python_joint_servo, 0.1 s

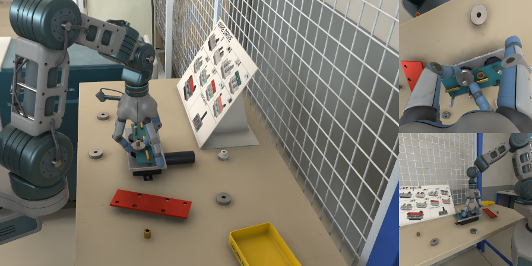R joints 54 -78 8 120 0 52 20, 449 -1 83, 0 0 -100, 100 8 0, 34, tips 0 -27 157, 110 0 149, 0 26 157, -110 0 149. Torso joints 577. Base. Camera 24 -908 773, 48 69 -54, 84 -54 6
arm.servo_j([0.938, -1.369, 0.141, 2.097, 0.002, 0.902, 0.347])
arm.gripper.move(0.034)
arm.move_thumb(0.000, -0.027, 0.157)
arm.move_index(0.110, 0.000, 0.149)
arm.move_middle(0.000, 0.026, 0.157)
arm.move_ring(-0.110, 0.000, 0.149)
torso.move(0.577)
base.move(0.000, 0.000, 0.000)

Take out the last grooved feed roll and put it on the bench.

arm.servo_j([0.936, -1.366, 0.130, 2.090, 0.002, 0.920, 0.347])
arm.gripper.move(0.019)
arm.move_thumb(0.000, -0.018, 0.153)
arm.move_index(0.105, 0.000, 0.153)
arm.move_middle(0.000, 0.011, 0.151)
arm.move_ring(-0.103, 0.000, 0.153)
